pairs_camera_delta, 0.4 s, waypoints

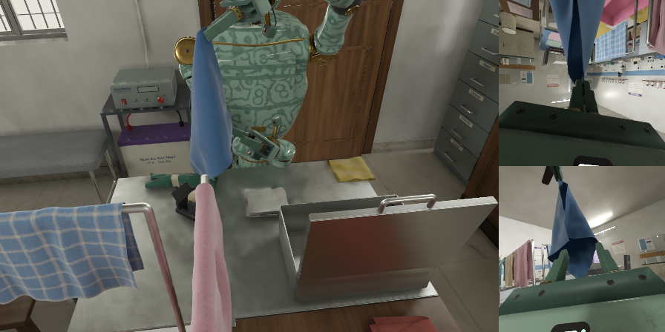R -30 -84 935, -64 -21 -74, -59 -49 65, 51. L -80 -267 688, -73 66 -19, 50 33 -80, 2. Base. Camera 769, -3 -81 -59

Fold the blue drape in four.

R: position x=+1 y=-6 z=-12 rotation rx=-4.4 ry=+7.1 rz=+12.7 grip=-4 | L: position x=-6 y=-11 z=+1 grip=+1 | base forward=+0 left=+0 turn_left=+0.0
